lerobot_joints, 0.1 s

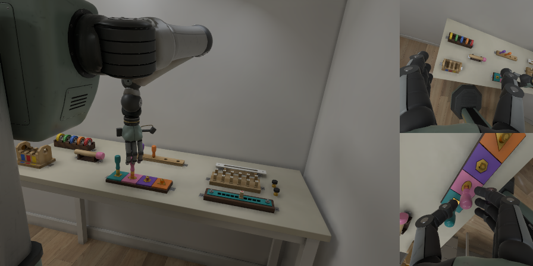R joints 102 22 -126 115 -57 -4 -35, 429 -105 112, 1 0 -100, -83 -55 -1, 31, tips 0 -25 145, 23 23 146, 0 24 147, -23 23 146. L joints 45 122 -27 140 -46 15 -127, 432 384 439, 62 -18 -77, 2 -97 25, 126, tips 0 76 145, 23 -74 147, 0 -74 147, -23 -74 147. Torso joints 813. Base. Camera -411 -427 520, 95 6 -30, 9 -99 9
{"right_j1.pos": 101.6, "right_j2.pos": 22.1, "right_j3.pos": -125.6, "right_j4.pos": 115.2, "right_j5.pos": -57.1, "right_j6.pos": -3.6, "right_j7.pos": -34.7, "right_grip.pos": 25, "right_thumb_x.pos": 0.0, "right_thumb_y.pos": -25.3, "right_thumb_z.pos": 145.0, "right_index_x.pos": 23.0, "right_index_y.pos": 22.9, "right_index_z.pos": 146.4, "right_middle_x.pos": 0.0, "right_middle_y.pos": 23.6, "right_middle_z.pos": 146.6, "right_ring_x.pos": -23.0, "right_ring_y.pos": 22.6, "right_ring_z.pos": 146.4, "left_j1.pos": 45.0, "left_j2.pos": 122.1, "left_j3.pos": -27.1, "left_j4.pos": 139.5, "left_j5.pos": -46.3, "left_j6.pos": 14.7, "left_j7.pos": -126.5, "left_grip.pos": 100, "left_thumb_x.pos": 0.0, "left_thumb_y.pos": 75.8, "left_thumb_z.pos": 144.9, "left_index_x.pos": 23.0, "left_index_y.pos": -74.1, "left_index_z.pos": 146.5, "left_middle_x.pos": 0.0, "left_middle_y.pos": -74.1, "left_middle_z.pos": 146.5, "left_ring_x.pos": -23.0, "left_ring_y.pos": -74.1, "left_ring_z.pos": 146.5, "t1.pos": 812.9, "forward.pos": 0.0, "left.pos": 0.0, "turn_left.pos": 0.0}

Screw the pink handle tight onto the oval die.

{"right_j1.pos": 102.7, "right_j2.pos": 21.6, "right_j3.pos": -127.0, "right_j4.pos": 115.3, "right_j5.pos": -55.5, "right_j6.pos": -2.9, "right_j7.pos": -62.5, "right_grip.pos": 24, "right_thumb_x.pos": 0.0, "right_thumb_y.pos": -25.4, "right_thumb_z.pos": 144.9, "right_index_x.pos": 23.0, "right_index_y.pos": 22.5, "right_index_z.pos": 145.9, "right_middle_x.pos": 0.0, "right_middle_y.pos": 23.7, "right_middle_z.pos": 146.8, "right_ring_x.pos": -23.0, "right_ring_y.pos": 22.2, "right_ring_z.pos": 146.5, "left_j1.pos": 45.0, "left_j2.pos": 122.1, "left_j3.pos": -27.1, "left_j4.pos": 139.5, "left_j5.pos": -46.3, "left_j6.pos": 14.8, "left_j7.pos": -126.5, "left_grip.pos": 100, "left_thumb_x.pos": 0.0, "left_thumb_y.pos": 75.8, "left_thumb_z.pos": 144.9, "left_index_x.pos": 23.0, "left_index_y.pos": -74.1, "left_index_z.pos": 146.5, "left_middle_x.pos": 0.0, "left_middle_y.pos": -74.1, "left_middle_z.pos": 146.5, "left_ring_x.pos": -23.0, "left_ring_y.pos": -74.1, "left_ring_z.pos": 146.5, "t1.pos": 812.3, "forward.pos": 0.0, "left.pos": 0.0, "turn_left.pos": 0.0}
